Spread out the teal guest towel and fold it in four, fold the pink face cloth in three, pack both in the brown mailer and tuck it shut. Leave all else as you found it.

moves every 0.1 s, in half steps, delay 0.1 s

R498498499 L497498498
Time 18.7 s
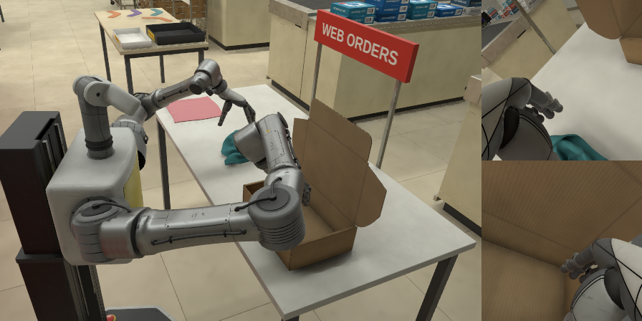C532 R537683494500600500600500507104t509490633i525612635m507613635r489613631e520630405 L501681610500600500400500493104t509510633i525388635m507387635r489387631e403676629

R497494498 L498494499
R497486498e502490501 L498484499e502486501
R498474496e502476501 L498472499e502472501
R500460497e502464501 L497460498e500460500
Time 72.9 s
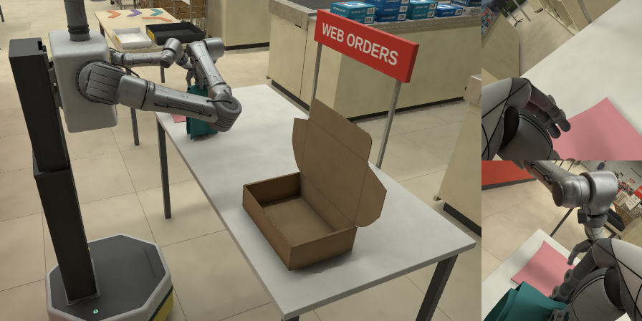C532 R462669668496599510457489589004t515532635i525551635m507554637r489552632e489653561 L452693731500600500410500456034t514475634i525424636m507424635r489424632e342661730

R537562420514500508500t503528491
R535564419514500508500t503528491e480564396
R537564417512500507500t503528491e474558396
R537566417512500507500t503527490
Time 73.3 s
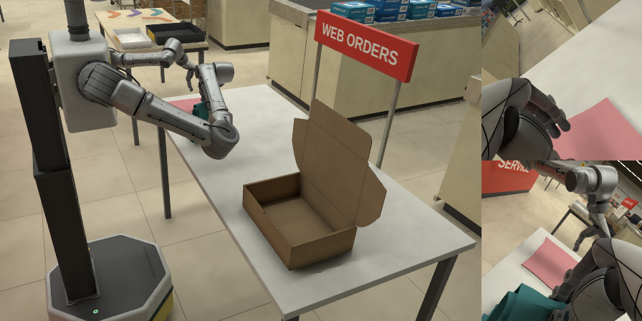C532 R470683653491597520457478588004t515533635i525552635m507555637r489552632e486666538 L452693731500600500410500456034t514475634i525424636m507424635r489424632e342661730

R539566417512500507500t503527490
R538566418512500507500t503527490
R538564418512500507500t503527491
R537562420512500507500t503527491
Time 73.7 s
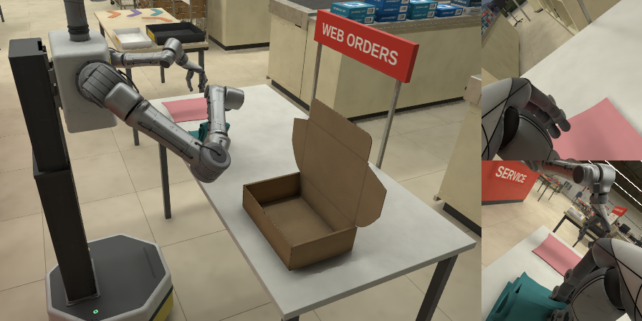C532 R478696636486595529459468585004t516533635i525552635m507555637r489552632e478673518 L452693731500600500410500456034t514475634i525424636m507424635r489424632e342661730

R537560420512500507500t503527491
R537558420514500505500t503527491
R536556421514500505500t503527491
R533552425512500507500t503527491
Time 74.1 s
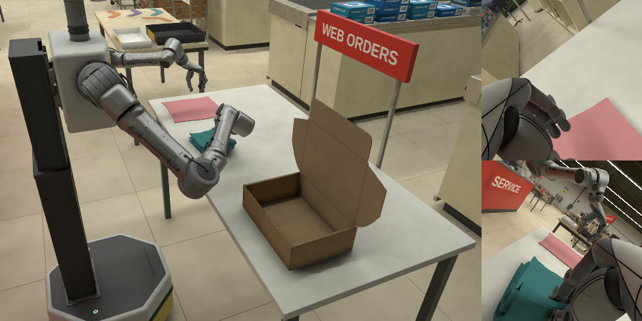C532 R485708620482591538460458581004t516533635i525552635m507555637r489552632e470677503 L452693731500600500410500456034t514475634i525424636m507424635r489424632e342661730

R531544431511500506500t503527491
R530538435508500503500t503527491 L498498499
R526530444505498504500t503527491
R520524455503498502500t503527491
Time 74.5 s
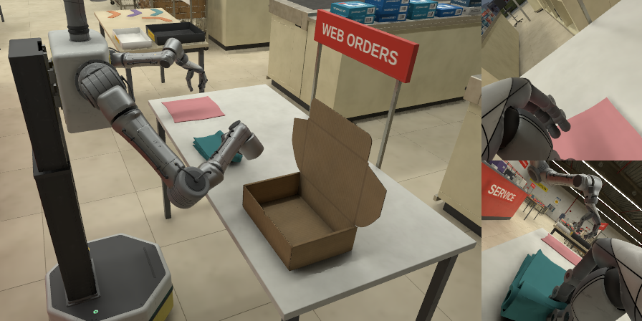C532 R492716608479587544462451578004t516533635i525552635m507555637r489552632e465679496 L452693731500600500410500456034t514475634i525424636m507424635r489424632e342661730

R515514468502500501500t503527491
R509510479t503525492i497490496m499491495r500501500
Rt501513495i500505501m500503497r500509500
Rt499496499i501519502m500518499r500520501
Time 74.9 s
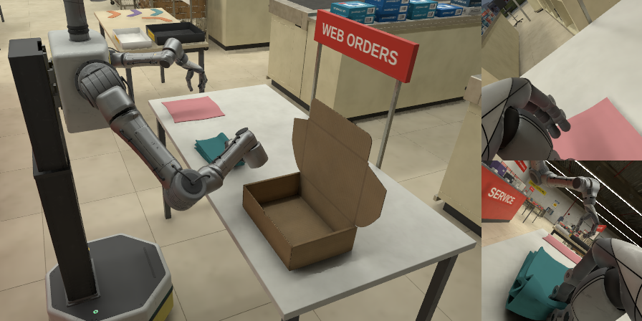C532 R494718603479587545462450578005t516534635i525554636m507557637r489555632e463679495 L451693731500600500410500456034t514475634i525424636m507424635r489424632e342661730

R500502497t498487499i501525500m500522498r500529501
R498500499500500500500t497484500i499523499m499519498r500520499
Ri499516497m499511499
Rt499496500i499505499m500504500
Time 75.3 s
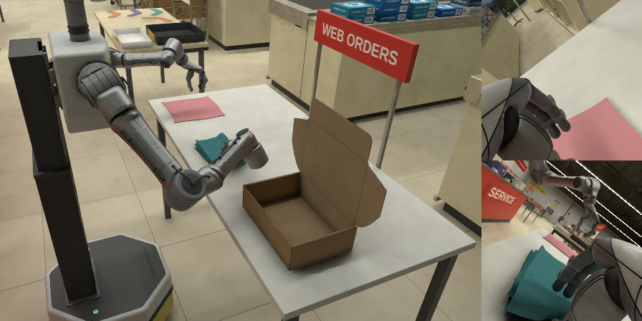C532 R494719603478587545462450578042t514522634i525581636m506580635r489581632e463679495 L452693731500600500410500456034t514475634i525424636m507424635r489424632e342661730

hold
hold
hold
R503492490i500499500
R508482481t500498500 L500498497
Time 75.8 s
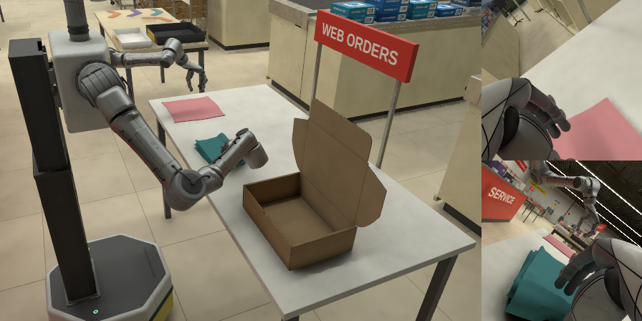C532 R494718603478587545462450578044t514521634i525581635m507581635r489582631e463679494 L452693731500600500410500456034t514475634i525424636m507424635r489424632e342661730

R513468470498502499500t500499500 L506498492
R514456465496506499500t500501500 L516498482
R511450470490516500500 L541500463
R503448482486526499500 L564500443
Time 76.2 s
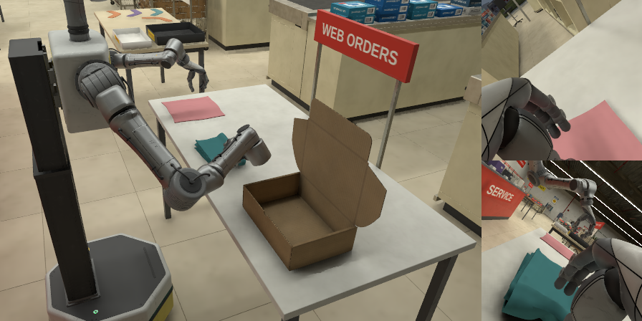C532 R497710596481588543466453582044t514521634i525580635m507581635r489582631e464673488 L456693727500600500410500456034t514475634i525424636m507424635r489424632e347663730

R502448491482532497500 L580500430
R501450496481534495500 L585502427
R505454504481536495500 L584504428
R512460514482540497500t500497500i500503500m500502500r500502500 L580504430t500502500i500498500m500498500r500497500
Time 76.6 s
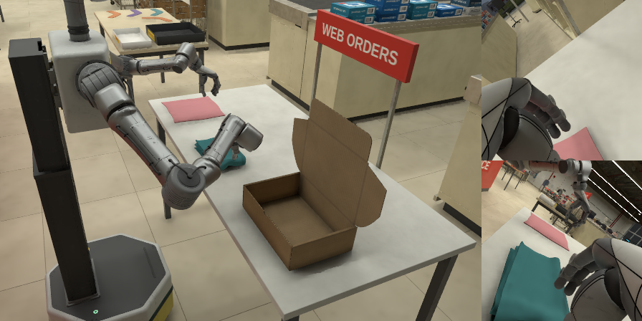C532 R499701595493594533486467593043t514521634i525580635m507581635r489582631e465664480 L473694713499600500410499456034t514475634i525424636m507424635r489424632e368669725

R522472527483546499500r500503500 L577506433t499505500i500494500m500494500r500494500
R531482539483550502500m500502500r500502500 L575510436500502500500t499507500i500492500m500492500r500492500e587510463
R544492552484554505500 L572514440e579506463
R555502563485560506500 L568516442500502500500
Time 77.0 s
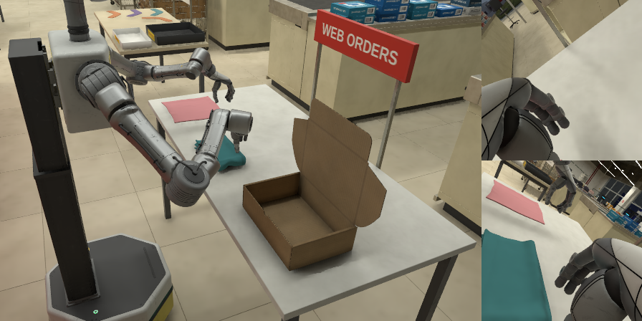C532 R506697602500598522520479596049t513518634i525583635m507583635r489584631e468668487 L489696700498600500410499457048t513481634i525417636m507417635r489416632e386672717

R565512573485564506500 L567520443498502499500
R571518581484568508500 L563520445498504499500
R573522585484568508500 L562520447500504500500
R573524585484568508500 L562520447500504500500
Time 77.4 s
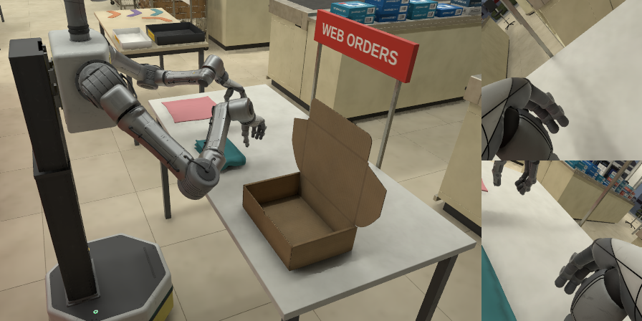C532 R520701617500599510562492578049t513518634i525583635m507584635r489584631e474678513 L503701688497600500409498459050t513482634i525416636m507416635r489416632e400673708

R570522582482566507500 L560520448500502500500
R565520576484562505500 L555518452500502500500
R549514558488548503500 L541512463498502499500
R530510536492532501500 L524506476498502499500
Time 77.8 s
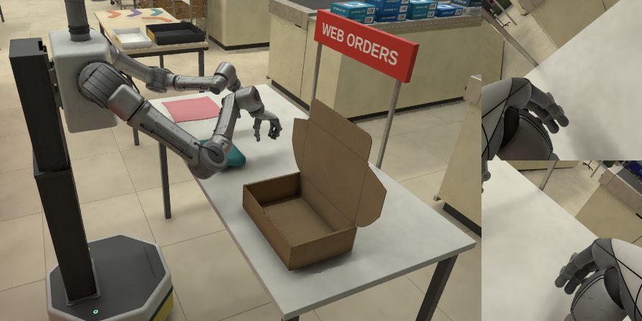C532 R534705632497600501589502546049t513518634i525583635m507584635r489584631e477678542 L515705679496600499408496460050t513482634i525416636m507416635r489416632e411672699

R511504516 L509502489
R501500506498504499500
hold
hold
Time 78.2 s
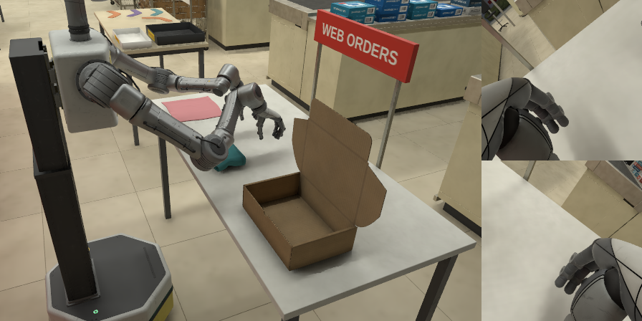C532 R536705634497600499592503540049t513518634i525583635m507584635r489584631e478677546 L516705678497600499408497461050t513482634i525416636m507416635r489416632e412672698

hold
hold
L497498500
hold
L497498500
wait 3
B500502500
B499508500
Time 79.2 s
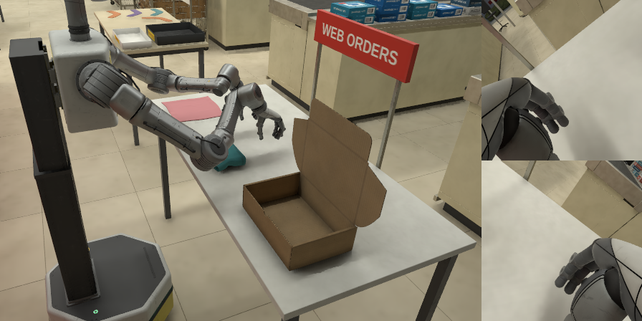C532 R536706634497600499592503540049t513518634i525583635m507584635r489584631e477677546 L516705678497600499408497460050t513482634i525416636m507416635r489416632e412673698

B497518500
B496528500
B495537500
B494545501
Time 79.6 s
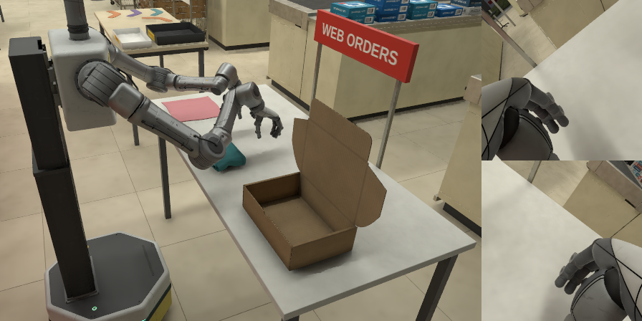C532 R531706641497600499592503540049t513518634i525583635m507584635r489584631e472677555 L512705685497600499408497460050t513482634i525416636m507416635r489416632e406673707

B492552501
B491558500
B491564500
B491569501
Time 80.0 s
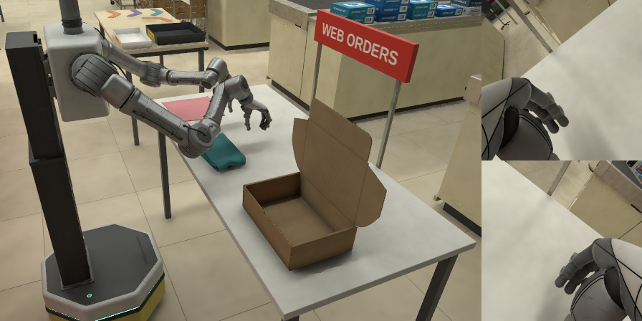C532 R519706660497600499592503540049t513518634i525583635m507584635r489584631e459677575 L500705704497600499408497460050t513482634i525416636m507416635r489416632e394673727

B490571501
B489572501
B489572501
B490571500
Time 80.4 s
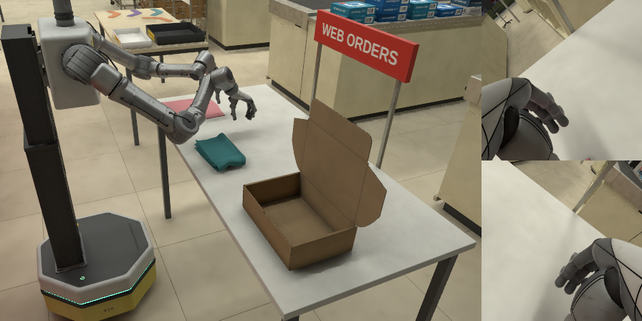C532 R503706686497600499591503540049t513518634i525583635m507584635r489584631e443677601 L483705730497600499408497460050t513482634i525416636m507416635r489416632e377673753

B491568500
B491564501
B492559501
B493552500
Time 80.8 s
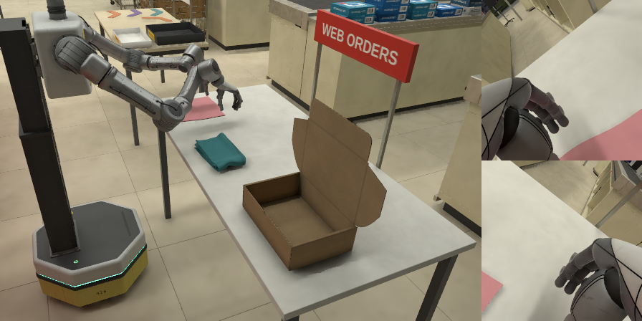C532 R488706710497600499591503540049t513518634i525583635m507584635r489584631e429677624 L468706754497600499408497460050t513482634i525416636m507416635r489416632e363673776

B493544500
B494536501
B496527501
B498518500
